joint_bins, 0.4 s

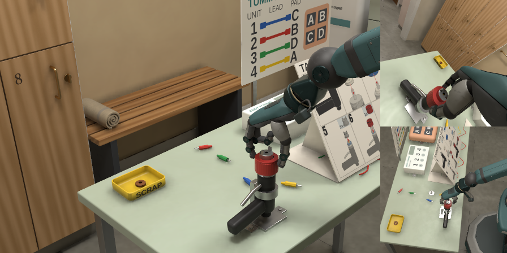R joints -20 -5 126 22 0, 473 164 157, 0 0 -100, 94 33 0, 33, tips 17 13 124, 14 79 125, 6 43 70. Torso joints 488. Camera -244 815 704, 75 -49 -44, -57 -82 -5

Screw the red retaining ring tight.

128 128 128 128 128 47 113 137 128 142 118 128 128 128 128 128
